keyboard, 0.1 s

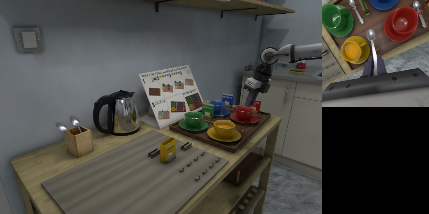R 387 298 867, -16 96 23, 84 1 54, 10. Base. Camera 461, 0 34 94, 100 1 0

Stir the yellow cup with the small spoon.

> d8 f18 w3 i3 q3 j2 x10
